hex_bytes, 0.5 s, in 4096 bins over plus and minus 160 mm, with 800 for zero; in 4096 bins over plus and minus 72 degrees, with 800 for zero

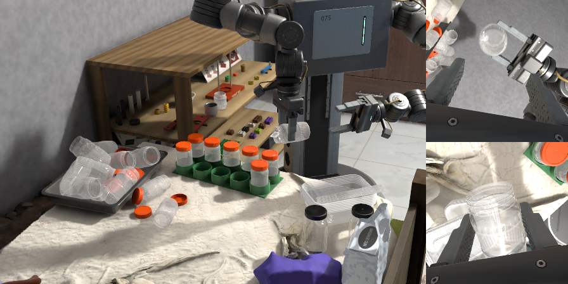R 185 662 1402, -2 100 -3, -30 3 95, 54. L 342 655 1463, -93 0 -36, 11 -95 -29, 76. Base. Camera 923, -2 44 90, 100 5 0

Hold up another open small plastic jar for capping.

5FF81879E7E17E77A998880780993F8008008004E8800800800
